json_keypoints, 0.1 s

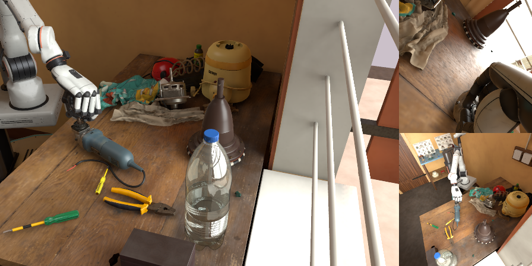R 373 -487 824, -13 -26 -96, 91 -41 -1, 0, tips 24 54 155, 26 76 157, 9 63 94, -14 59 84, -31 58 77. Base. Camera 590 -1586 1511, 14 81 -56, 99 -15 3
{"arm": {"points": [387.9, -455.9, 938.6, 363.7, -483.3, 823.8, 382.0, -491.4, 823.7], "thumb": [24.1, 54.4, 154.8], "index": [26.5, 76.0, 156.9], "middle": [9.2, 62.8, 94.1], "ring": [-13.8, 58.7, 83.9], "little": [-31.2, 57.8, 76.6]}, "base": [0.0, 0.0, 0.000]}

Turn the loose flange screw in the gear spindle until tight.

{"arm": {"points": [381.9, -453.7, 939.0, 363.4, -485.1, 824.3, 382.9, -489.6, 824.1], "thumb": [24.1, 52.4, 154.8], "index": [26.4, 78.4, 157.0], "middle": [9.1, 62.9, 94.1], "ring": [-13.9, 58.5, 83.7], "little": [-30.2, 57.8, 76.0]}, "base": [0.1, -0.2, 0.000]}
